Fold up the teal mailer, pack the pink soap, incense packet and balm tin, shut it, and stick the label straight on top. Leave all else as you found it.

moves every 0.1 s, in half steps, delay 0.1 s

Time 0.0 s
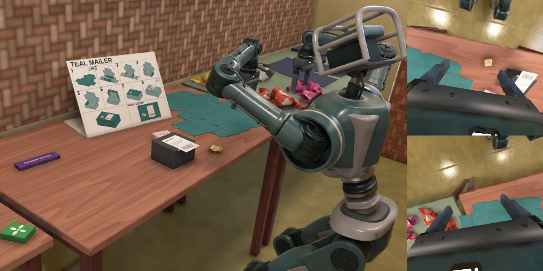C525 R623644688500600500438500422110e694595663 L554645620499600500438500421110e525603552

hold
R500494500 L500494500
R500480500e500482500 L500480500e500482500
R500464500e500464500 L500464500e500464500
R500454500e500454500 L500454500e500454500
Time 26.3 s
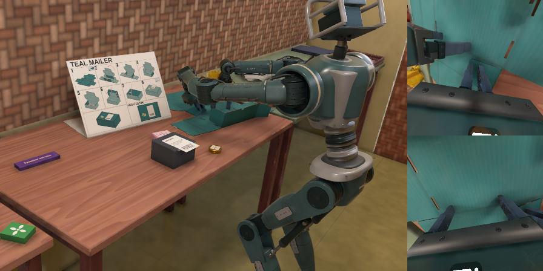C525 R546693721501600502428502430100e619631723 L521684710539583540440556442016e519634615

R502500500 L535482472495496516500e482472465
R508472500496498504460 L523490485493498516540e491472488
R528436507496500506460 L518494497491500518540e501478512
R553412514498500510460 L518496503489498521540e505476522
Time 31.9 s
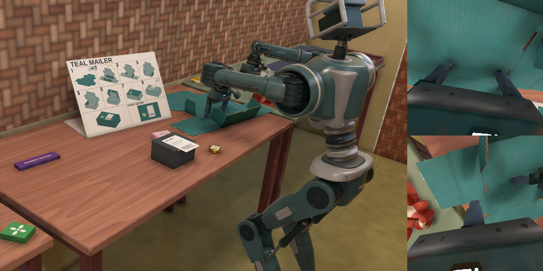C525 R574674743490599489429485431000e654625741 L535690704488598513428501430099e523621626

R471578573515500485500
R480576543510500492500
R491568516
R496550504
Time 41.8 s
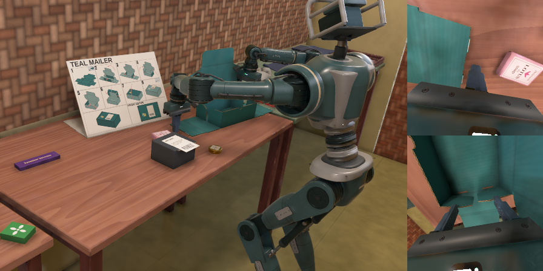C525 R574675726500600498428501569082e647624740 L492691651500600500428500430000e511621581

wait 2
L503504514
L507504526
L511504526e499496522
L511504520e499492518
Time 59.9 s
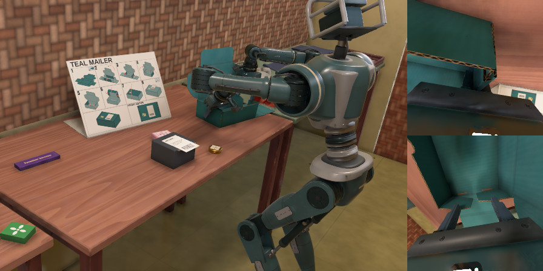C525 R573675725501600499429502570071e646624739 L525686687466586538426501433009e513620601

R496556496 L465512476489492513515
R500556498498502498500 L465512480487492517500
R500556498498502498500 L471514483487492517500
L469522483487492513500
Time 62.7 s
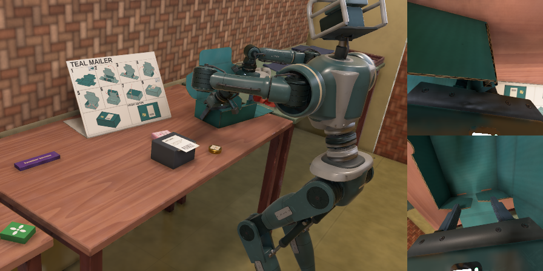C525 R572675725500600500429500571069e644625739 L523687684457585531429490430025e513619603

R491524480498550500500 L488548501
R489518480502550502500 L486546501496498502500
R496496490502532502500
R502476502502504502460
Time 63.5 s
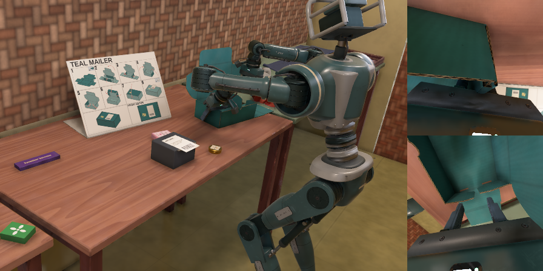C525 R577669726499600501432499574049e648622740 L524687684460586530428490432024e513619604

R556504548502412498460
R552506550502412498465
R546510548502412498500
R540514544502412498500
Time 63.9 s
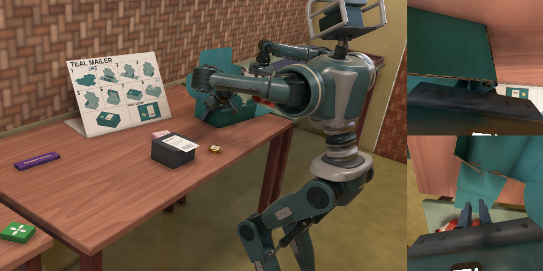C525 R589669735500600500402500518013e661622743 L524688684460586530428490432024e513619604

R536518542502412500500
R538524542502412500500
R542538548502416498500
R546552554502426498500e552508496
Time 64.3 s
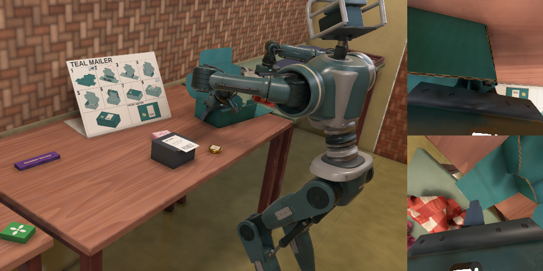C525 R599672744500600500411500455000e671622743 L524687684460587530428490432024e513619604

R534572553500456500500e534510496
R518586547500484500500e518524495
R505586532e504530496
R497570512e494520498
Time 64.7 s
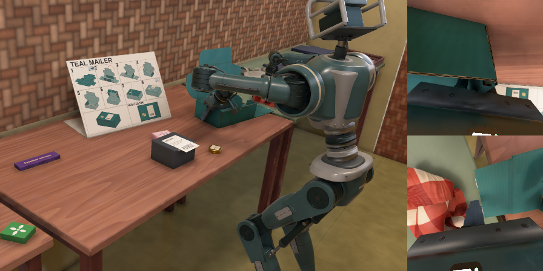C525 R606687753500600499426500433000e679626743 L524687684460587530428490432024e513619604

R494548502e496514498
R494530502
R496518502
hold
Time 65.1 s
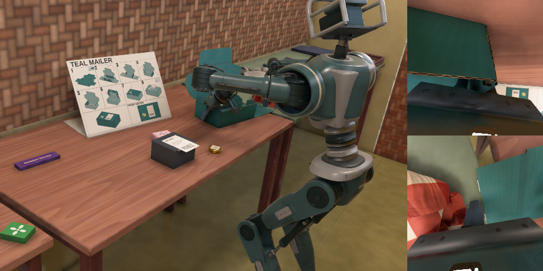C525 R606694754500600500426500433000e678629742 L524687684460587530428490432024e513619604

hold
R494516498498498500500
R492514494
R487514489
R481512483498498500500
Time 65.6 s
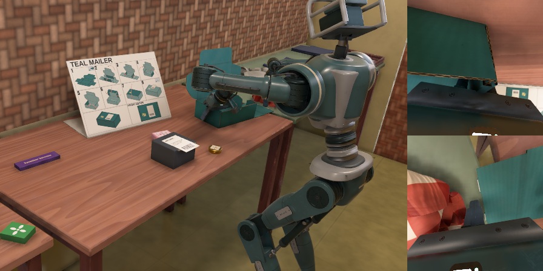C525 R606694754500600500426501432000e678629742 L524687684460587530428490432024e513619604

R481508483
R488502491
R490488494494500504500
R488474493488500511500
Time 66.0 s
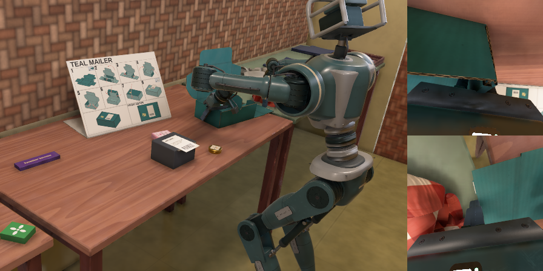C525 R605694752501600500427501432000e677629742 L524687684460587530428490432024e513619604

R483468489481498519500
R479468485475498525500
R475470481473500527500
R473472477475500525500
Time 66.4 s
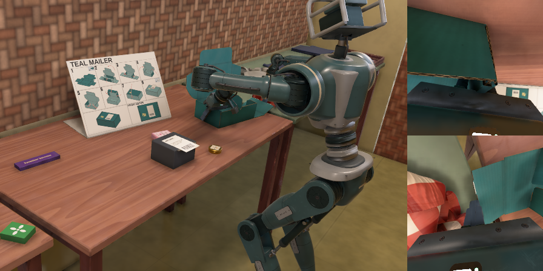C525 R603687750487598488428482433000e682628742 L524687684460587530428490432024e513619604

R469478473477498523500
R465486470477498521500
R458494466483498515500
R456496464488500511500
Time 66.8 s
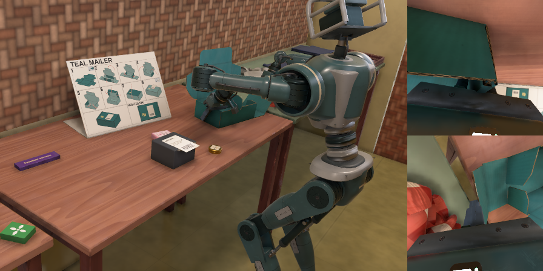C525 R598682745471592473433461437000e685629741 L524687684460587530427490432024e513619604

R452502460
R452508460
R450520458504498496500
R461536468509498488500
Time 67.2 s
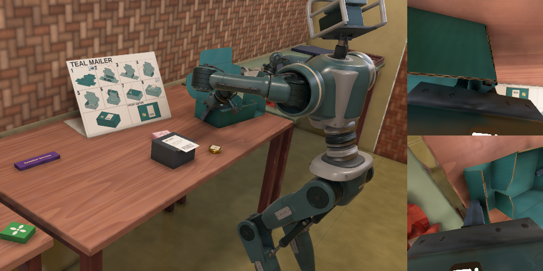C525 R589682737469590471434457438000e680631742 L524687684460587530427490432024e513619604

R482544497513500481500
R505552528517500479500
R516552541517500479500
R514548537517500479500e480496501
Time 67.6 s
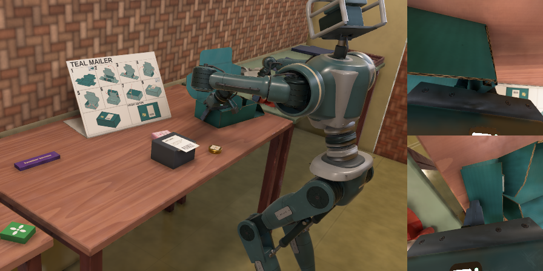C525 R587690738480596481430473434000e672632742 L524687684460587530428490432024e513619604

R503538522515500481500
R490528504511500485500
R484514493
R479510489
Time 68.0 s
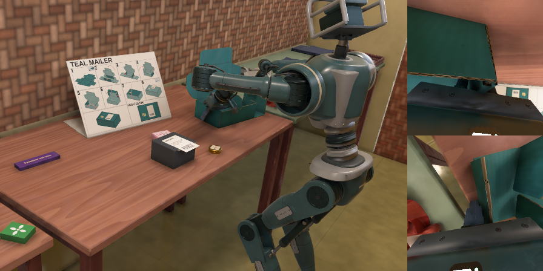C525 R589694741492599491428488432000e667631742 L524687684460587530428490432024e513619604

R479494487494500506500
R477476485489500515500
R471458481483498525500
R465450474483498531510
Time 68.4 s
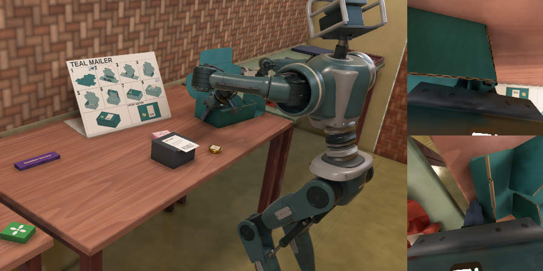C525 R588691741487599488427483434000e668631742 L524687684460587530427490432024e513619603

R461452470487500533507
R459462468493500532515
R456472466499500530500
R456468462503500528524
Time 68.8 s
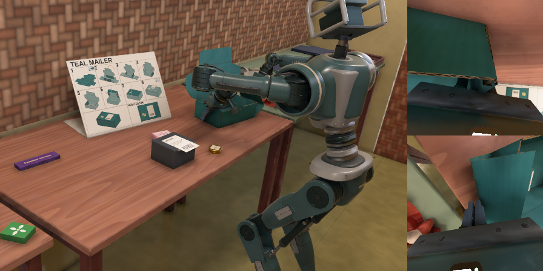C525 R584681738468593485431466436008e675630742 L523687684460587530427490432024e513619603

R464464462509498528500
R481466479515502523519
R481476485519506519500
R463492474521506515517
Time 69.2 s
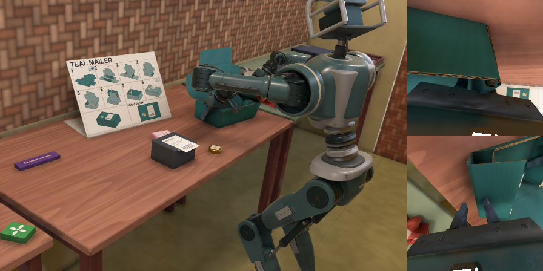C525 R580674733452587494437461433040e679629742 L524688685460587529428489432024e513619604

R452510462523506513500
R454524464522506509509
R458536462526508495500
R460554462527510479496
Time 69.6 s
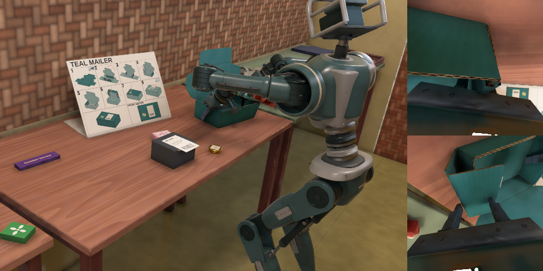C525 R572674726445583513436469430060e674630742 L524688685459586529428489432024e514619604

R473554479531512469500
R498562502532514463488e407500486
R515568517530514461500
R523580525526514459478
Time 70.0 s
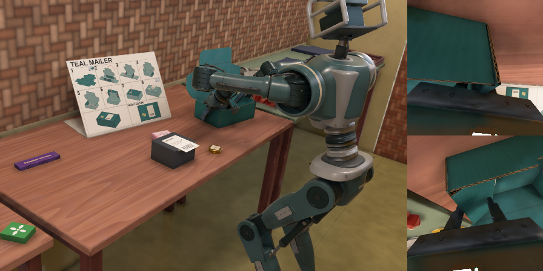C525 R567678720460584535428495430053e653632740 L523687685459586529428489432024e514619605

R528584533520514461500
R492508506498500498500 L494508506498500498500
R490508506496500500500
R490508504502500498504
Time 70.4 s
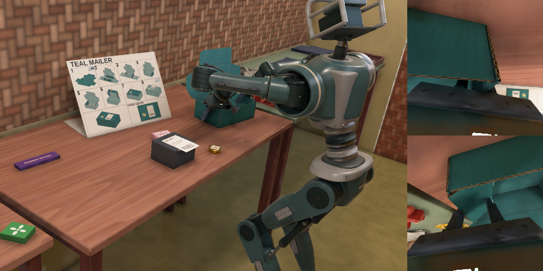C525 R566678721460584538428497431043e650630740 L524687685462588527427489432024e514619605

hold
L498510500
hold
hold
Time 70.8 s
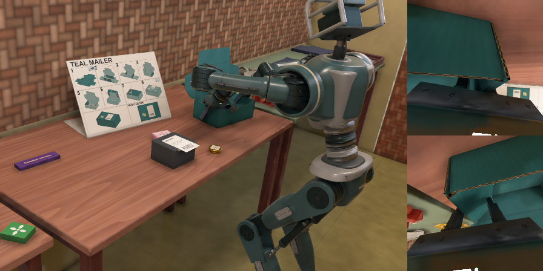C525 R566679721463584540427501431051e649630740 L523687686460587528428489432024e514619605

hold
R500488508492500498500 L490524492504498504500
R501472514486498497500 L483536489504496508500
R507462522488498501500 L485540489
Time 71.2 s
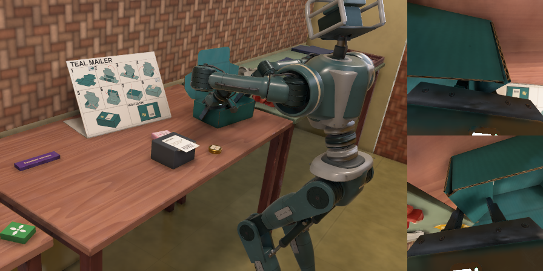C525 R566677722464586537427499431051e649630740 L522687685458586529429489431024e514619604

R517466525492498502500 L490540490
R525474531494498504500
R527482531
R519492523498500502500
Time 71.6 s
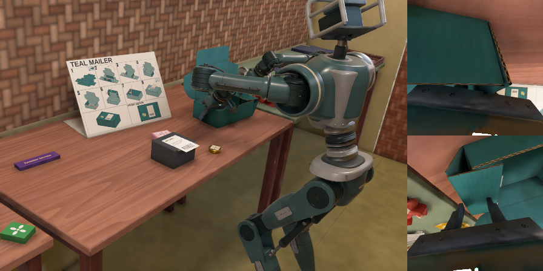C525 R571670727462587531428494430051e657626742 L522688685458586528429488431024e513619604

R507498512
hold
hold
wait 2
R494502500
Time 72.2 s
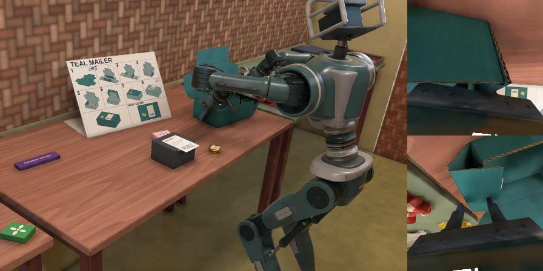C525 R573669729461587531429493430051e662625743 L522688685458587528429488431024e513619604

hold
R494502500
hold
hold
hold
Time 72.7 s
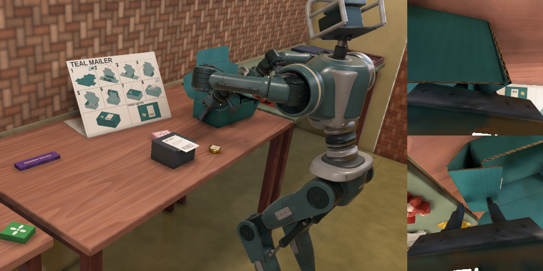C525 R573668729461587531429493430051e662625743 L522688685458587528429488431024e514619604

R494504504494498504512 L494538498
R488506505488496511519 L498540502
R482512497485494515500
R473516487485494517500 L494540498
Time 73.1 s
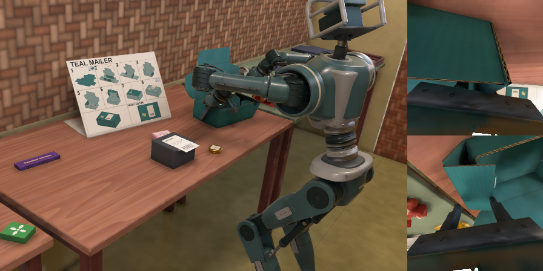C525 R571669729456586525431485430069e664626743 L522688685458587527429488431024e514619605

R467520479485494519496
R465520478485494517490
R471520479488496511500
R475534483
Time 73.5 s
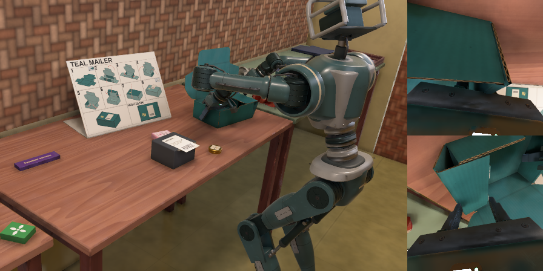C525 R566670725444582515436470429060e666630742 L522688685459587528429488431024e514619605

R481552489505502488500
R488570497517508471496
R494586500522512463500
R500598500524512463490
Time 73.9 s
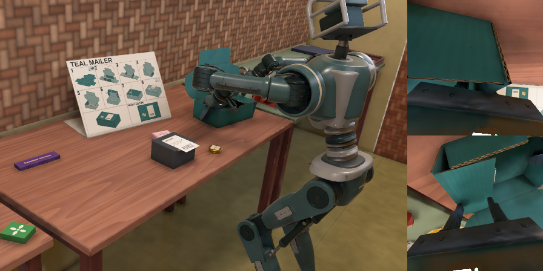C525 R564672723454584528431486429055e658630742 L522688685459587528429488431024e514619605

R508608506520512463500
R492508506498500498503 L494508506498500498500
hold
hold
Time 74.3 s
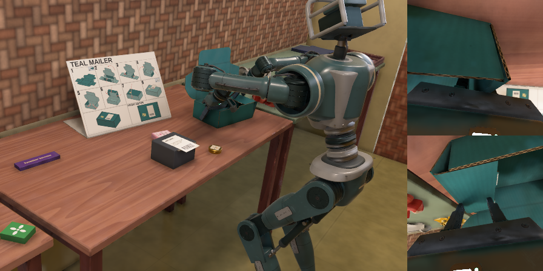C525 R564672724464584541428503431053e647627739 L522688686461589525428489431024e514619606

hold
R500510498
R504508498496500500503 L498512498
R518502501492500498500 L496524494506498506500
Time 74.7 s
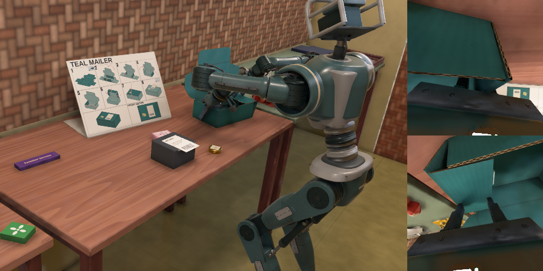C525 R563673725463584539428500431056e649627740 L522687686460587527429488431024e514619606

R536494508486500499514 L496538490508498508500
R547492526484500505500 L497542488
R544498540483496513500
R528510533479492521500
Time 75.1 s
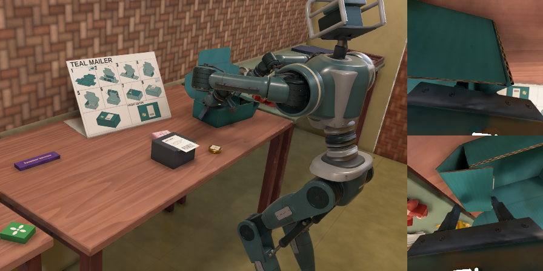C525 R571671728460586531428492431070e658627742 L521687687458586529429489430024e514619605

R509518518475490525496
R492522504475490527500 L497540488
R486520497477490529488
R487514485483494521500
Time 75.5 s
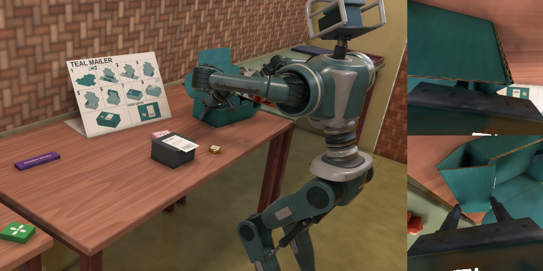C525 R573675731443581513437466430062e676631742 L522688686459587528429489430024e514619605

R487506475
R478502463
R470500457498498496500
R468506455500500492500
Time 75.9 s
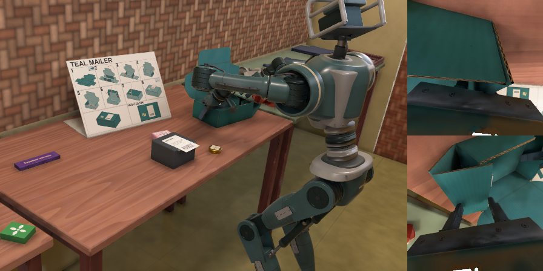C525 R570674728437577510440460430058e678633742 L522688686459587528429489430024e514619605

R470514457500500490500
R478522467498500492500
hold
R493528480490498496500
